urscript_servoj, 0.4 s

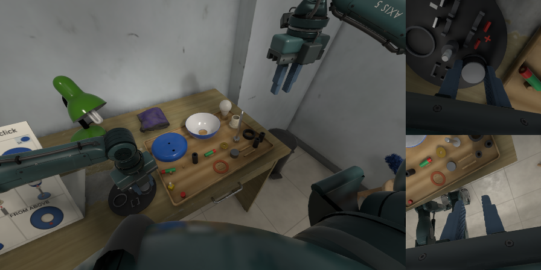R joints 117 73 -91 108 -74 110 -137, 380 -360 301, 1 0 -100, -8 -100 0, 26. L joints 78 26 -97 106 76 -81 104, 398 59 27, 2 0 -100, 39 -92 1, 33. Torso joints 321. Base. Head -22 45. Camera 105 -30 502, 66 -26 -71, -37 -93 0
servoj([2.0478, 1.2687, -1.5904, 1.8913, -1.2914, 1.9283, -2.3885]) # right
rq_move(195) # right
servoj([1.3672, 0.4582, -1.6969, 1.8447, 1.3191, -1.4116, 1.8157]) # left
rq_move(179) # left
set_torso([0.321])
set_base([0.000, 0.000, 0.0000])
set_head([-0.3754, 0.7837])

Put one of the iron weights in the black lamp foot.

servoj([2.0113, 1.2696, -1.6022, 1.9200, -1.3114, 1.8818, -2.3451]) # right
rq_move(149) # right
servoj([1.3656, 0.4576, -1.6980, 1.8432, 1.3176, -1.4101, 1.8154]) # left
rq_move(144) # left
set_head([-0.3795, 0.7840])
